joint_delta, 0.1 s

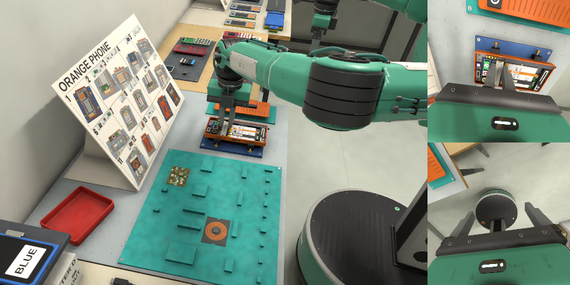R joints 92 36 -79 124 97 -99 88, 439 -105 959, 0 0 -100, 0 -100 0, 110. L joints 103 43 -114 96 97 -74 -30, 619 244 847, 1 0 -100, -99 -16 -1, 14. Torso joints 537. Base. Camera 423 982 1406, 23 -73 -64, -94 -34 6

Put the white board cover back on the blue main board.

L500500500500501500500515 B500500500
